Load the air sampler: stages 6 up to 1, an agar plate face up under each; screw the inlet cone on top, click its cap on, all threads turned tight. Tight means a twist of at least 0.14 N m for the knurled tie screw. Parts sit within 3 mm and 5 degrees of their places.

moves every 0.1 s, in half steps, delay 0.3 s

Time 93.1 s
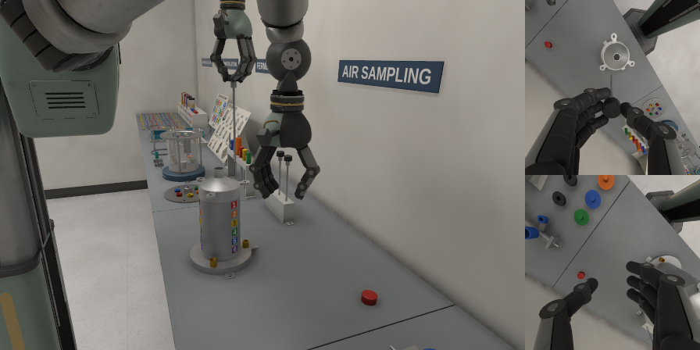C519 R509557401500600500409500541042t500469645i523529647m500529647r477528646e499463332 L480507468500600501406500535022t500520645i523489645m500480647r477488645e431424527

L468502424497500500500e522500454
L477508452
L487514476
L494518494
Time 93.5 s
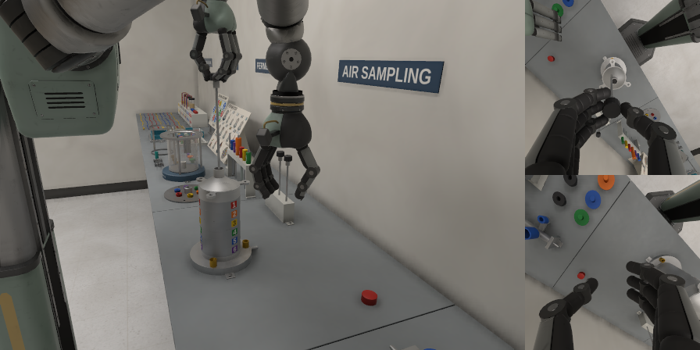C519 R509557401500600500409500541042t500469645i523529647m500529647r477528646e499463333 L472506447500600501406499533022t500520645i523489645m500480647r477488645e436422515

L496522501e523518503
L496522501e523520503
L497520500
L497516500
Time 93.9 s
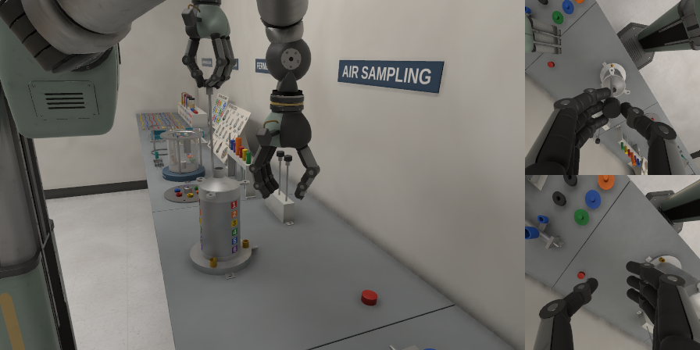C519 R509557401500600500409500541042t500469645i523529647m500529647r477528646e499463333 L470510442500600500406500533022t500520645i523489645m500480647r477488645e440423511

L496514501
hold
hold
L497498503
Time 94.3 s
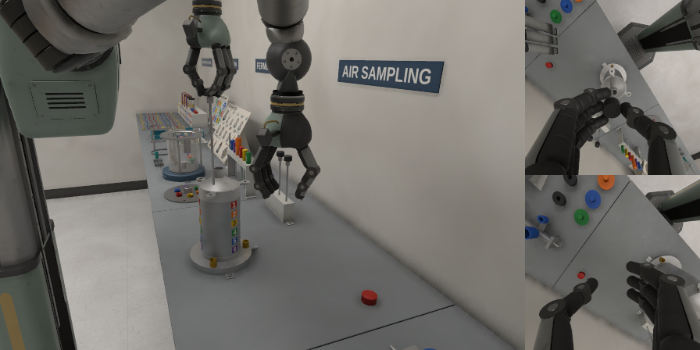C519 R510557401500600500409500541042t500469645i523529647m500529647r477528646e499463333 L470514442500600500406500533022t500520645i523489645m500480647r477488645e443426511

hold
hold
hold
hold
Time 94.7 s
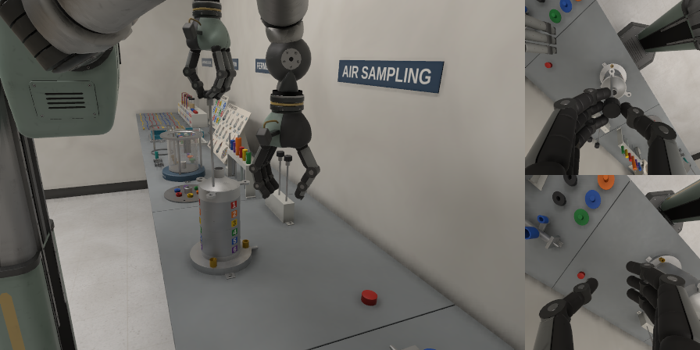C519 R509557401500600500409500541042t500469645i523529647m500529647r477528646e499463333 L470515442500600500406500533022t500520645i523489645m500480647r477488645e444427511

R496498504
R494496506 L496500504
hold
R497498503
L496498501
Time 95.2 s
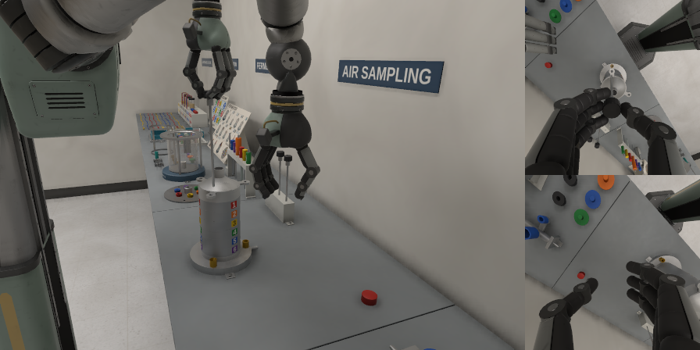C519 R509557401500600500409500542042t500469645i523529647m500529647r477528646e499463333 L470515442500600500406500533022t500520645i523489645m500480647r477488645e444427511

hold
hold
L496500496
L494502492
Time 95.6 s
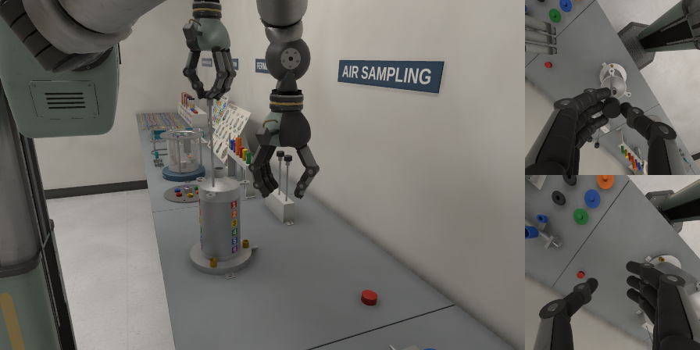C519 R509557402500600500409500541042t500469645i523529647m500529647r477528646e499463333 L470515442500600500406500533022t500520645i523489645m500480647r477488645e444427512

L494502492501500501500
L494504492
L496506493
L496506493
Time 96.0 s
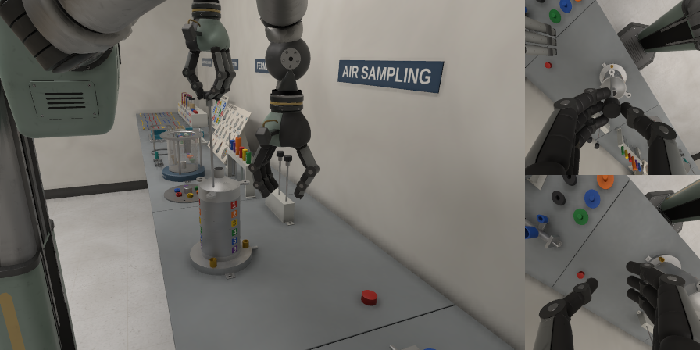C519 R509557402500600500409500541042t500469645i523529647m500529647r477528646e499463333 L470515441500600500406500533022t500520645i523489645m500480647r477488645e444427511

L496506496
L494508497
L494510500
L496510501
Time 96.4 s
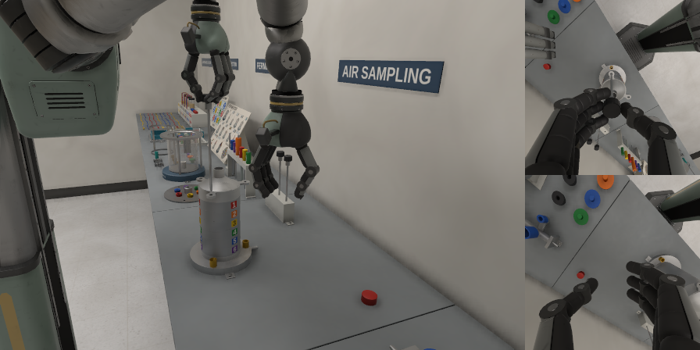C519 R509557402500600500409500542042t500469645i523529647m500529647r477528646e499463333 L470517439499600501406499533022t500520645i523489645m500480647r477488645e446428509

L499510501
L499510501
L496504501
hold
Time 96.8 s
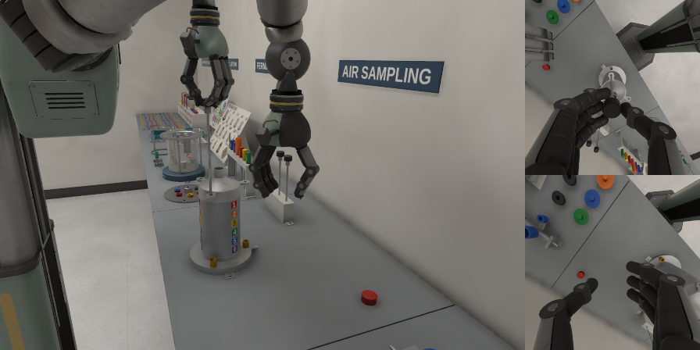C519 R509557402500600500409500541042t500469645i523529647m500529647r477528646e499463333 L469519439499600501406499533022t500520645i523489645m500480647r477488645e447429508

hold
hold
L496512501
L496530501
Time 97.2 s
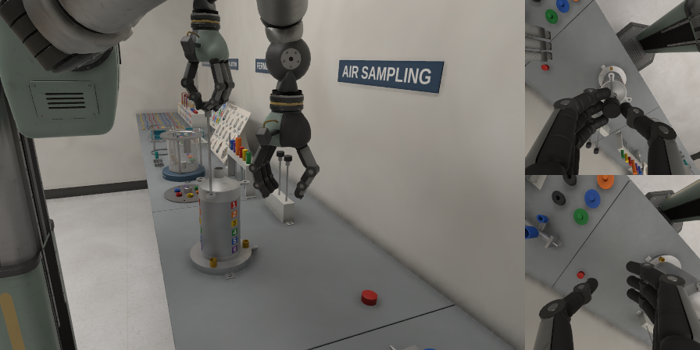C519 R509557402500600500409500541042t500469645i523529647m500529647r477528646e499463333 L470521439499600501406499533022t500520645i523489645m500480647r477488645e448429508

L497552500e532534495
L499570501e551564499
L497580503e561586501
L496582501e554588499
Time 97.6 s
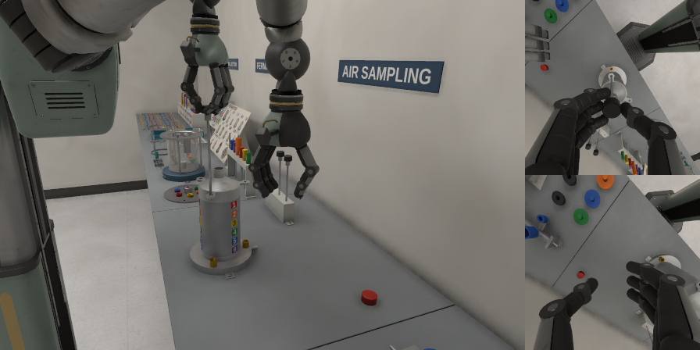C519 R509557402500600500409500541042t500469645i523529647m500529647r477528646e499463333 L469524439499600501406499533022t500520645i523489645m500480647r477488645e449431508

L496582501e542578494
L493580501e534568491
L494574500
L496564501
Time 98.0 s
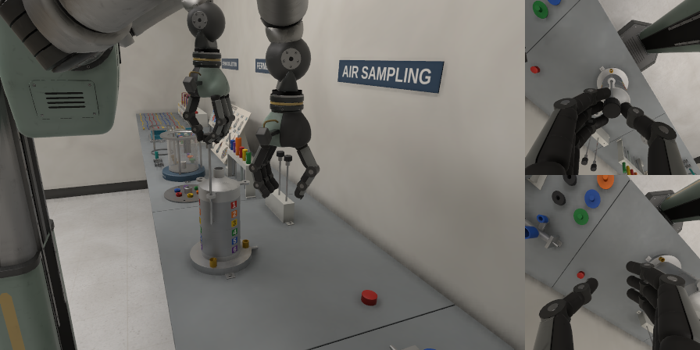C519 R509557402500600500409500542042t500469645i523529647m500529647r477528646e499463333 L470541439499600501406498533022t500520645i523488645m500480647r477488645e461447508

L496544501
L497524503
L499508501
hold
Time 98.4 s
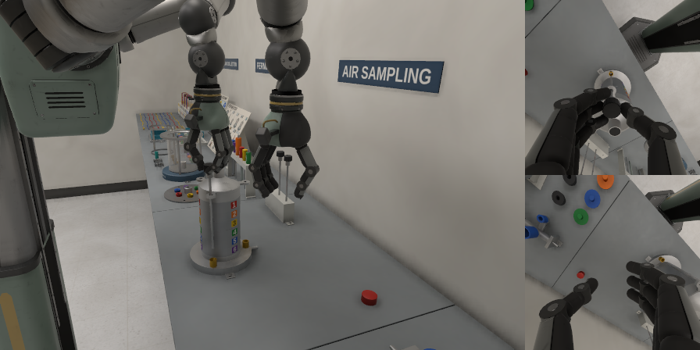C519 R509557402500600500409500541042t500469645i523529647m500529647r477528646e499463333 L470558439499600501406498533022t500520645i523488645m500480647r477488645e467460506

hold
L496498501
hold
L497504500501500499500
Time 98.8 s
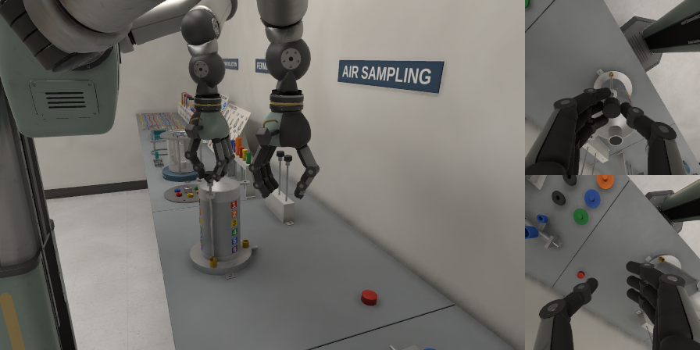C519 R509557402500600500409500541042t500469645i523529647m500529647r477528646e499463333 L470562439499600501406499533022t500520645i523488645m500480647r477488645e468462506

L497508500
L497514500
L496518501
L497516503
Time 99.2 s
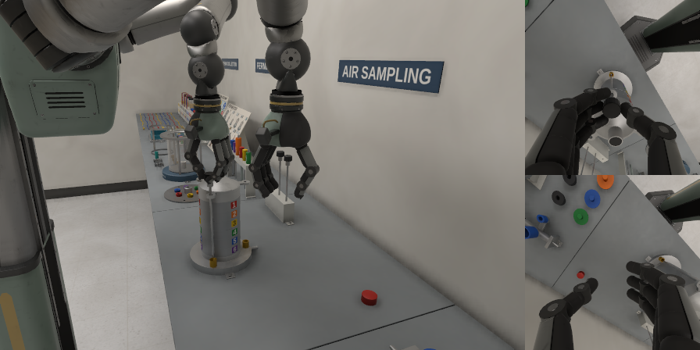C519 R509557402500600500409500541042t500469645i523529647m500529647r477528646e499463333 L470562439499600501406499533022t500520645i523488645m500480647r477488645e468463505

L497512503500504500500
L497506500500526500500
L497500500500552500500e497486492
L496498499500582500500
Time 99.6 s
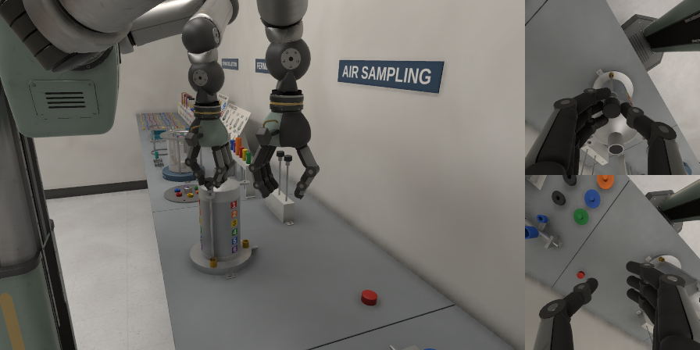C519 R509557402500600500409500542042t500469645i523529647m500529647r477528646e499463333 L470566439499600502406499533022t500520645i523488645m500480647r477488645e469465505

L496498499500606500500
L497500500499616499500e493474493
L497500500497616500500
L497498500499618501500
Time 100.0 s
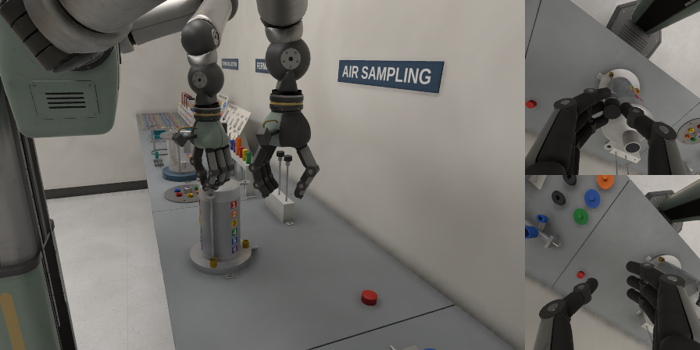C519 R509557402500600500409500541042t500469645i523529647m500529647r477528646e499463333 L470567439500600502431498573022t500520645i523488645m500481647r477488645e469463503

L497498500500618500500e491474492
L499500499499616499500
L499500499499618499500e490474493
L499498499500616500500
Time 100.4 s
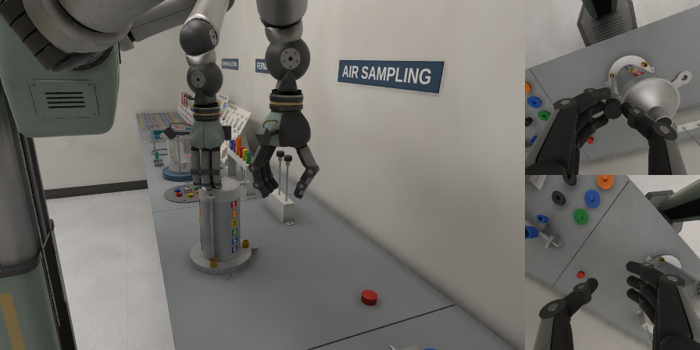C519 R509557402500600500409500541042t500469645i523529647m500529647r477528646e499463333 L470567439501600501514499599022t500521645i523488645m500481647r477488645e467458502

L500498497500618500500
L500500497499616501500e490478490
L499498496499616501500
L499498496497618500500
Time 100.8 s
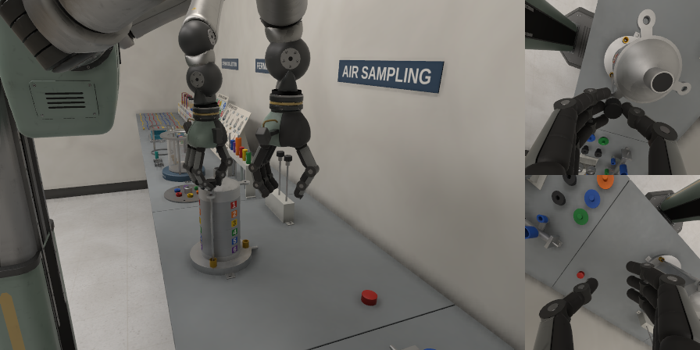C519 R509557402500600500409500541042t500469645i523529647m500529647r477528646e499463333 L470567439502600500586498552022t500521645i523488645m500482647r477488645e465452500

L499498496497618500500e490476485
L497498497499618499500
L497498500499616499500
L499500501500616500500e488478478
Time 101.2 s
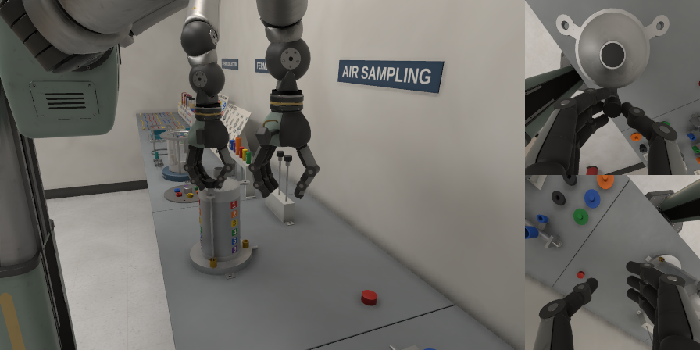C519 R509557402500600500409500541042t500469645i523529647m500529647r477528646e499463333 L470567439500600498594499466022t500520645i523488645m500481647r477488645e463447497

L500500500499618499500
L499498499499616499500e486476472
L499498499499616499500e493488482
L499500499499616501500e500498492
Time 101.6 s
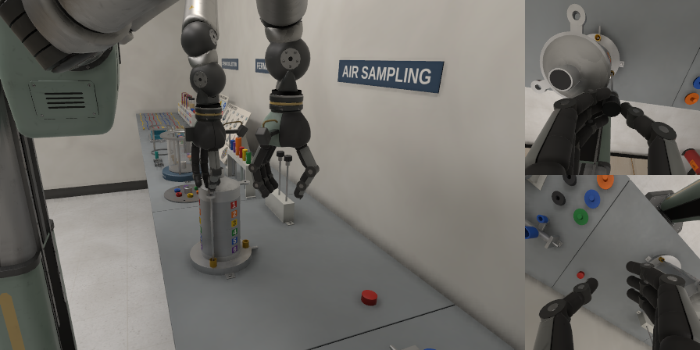C519 R509557402500600500409500542042t500469645i523529647m500529647r477528646e499463333 L470567439499600499532499405022t500519645i523488645m500480647r477488645e460442492

L500498497499618501500e506508503
L500498497497618500500e507512507
L497500497497614500500t500496499m500508498e506510506
L496500499499592499500t500499500m500503499
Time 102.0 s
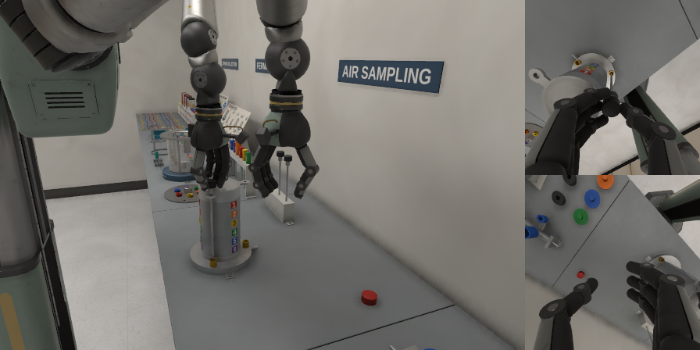C519 R509557402500600500409500541042t500469645i523529647m500529647r477528646e499463333 L470567439498600501447499415022t500519645i523488645m500479648r477488645e458438488

L496498499499566499500t500501500m500499500
L496498499500536500500i500499500r500499500
L497500500500512500500t500501500i500498500r500498500
Lt500501500m500499500
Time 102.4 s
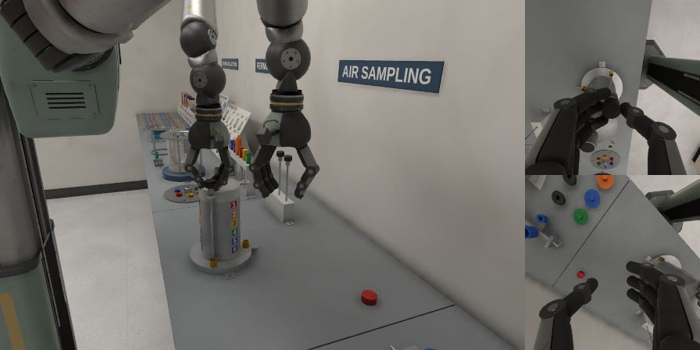C519 R509557402500600500409500541042t500469645i523529647m500529647r477528646e499463333 L470567439499600501403499475023t500519645i523488645m500478648r477488645e459439488

Lt500503500i500496500m500497500r500496500
Lt500507500i500490501m500494500r500491501
Li500490501m500497499r500490501
Lt500504500i500492501m500500499
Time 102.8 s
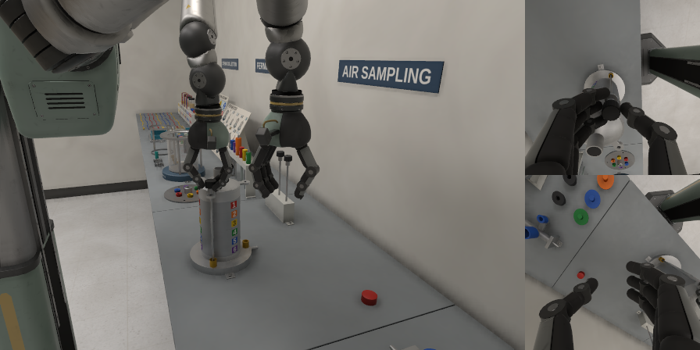C519 R509557402500600500409500542042t500469645i523529647m500529647r477528646e499463333 L470567438499600501401499485026t500521645i523487645m500477648r477486645e458439487

hold
L496498501500486500500i500497501
L497498503500464500500
L497498503500436500500i500499500r500499500
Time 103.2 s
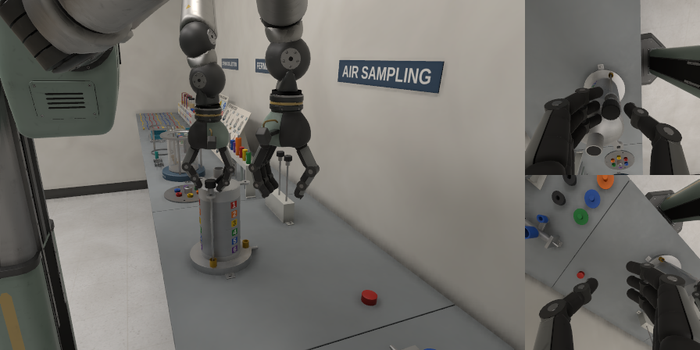C519 R509557402500600500409500541042t500469645i523529647m500529647r477528646e499463333 L470567439499600501401499485034t500526645i523477646m500474647r477477646e458439487

L497500500500408500500
L497500500501390499500
L499498501501386499500
L497498500501386499500e513524524
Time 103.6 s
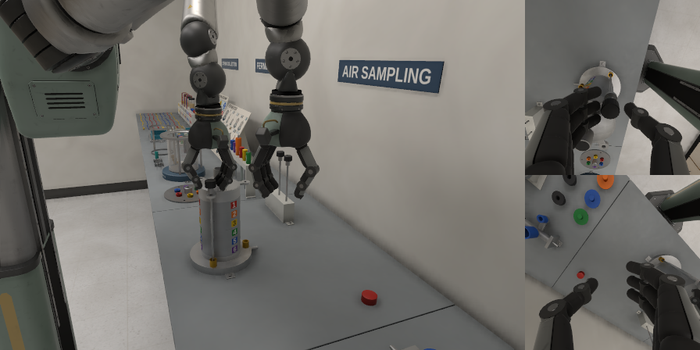C519 R509557402500600500409500541042t500469645i523529647m500529647r477528646e499463333 L470567439498600501413499450034t500526645i523475647m500474647r477476646e459440490

L496500501501386499500
L496500501501386499500
L497498503500386500500e509524517
L499498501500386500500
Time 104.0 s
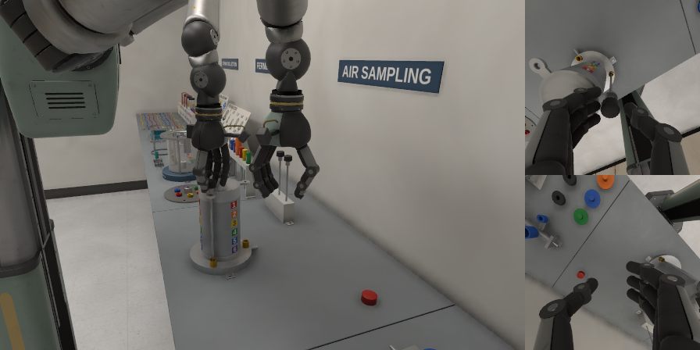C519 R509557402500600500409500541042t500469645i523529647m500529647r477528646e499463333 L470567439499600500481499402034t500526645i523475646m500474647r477475646e463446495

L497500500501384499500
L497500500501386499500
L497498500501386499500e509524508
L497498500500386500500
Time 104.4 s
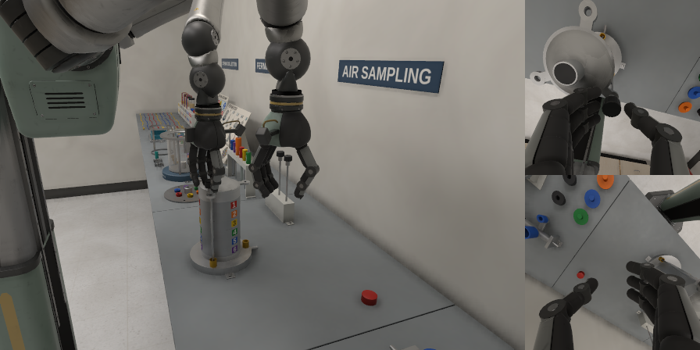C519 R509557402500600500409500541042t500469645i523529647m500529647r477528646e499463333 L470567439499600499563500422034t500526645i523475646m500474647r477475646e465451500

L496498501501386501500e507522510
L497498503501384501500
L499500501500384500500
L497500500500386500500e506524506
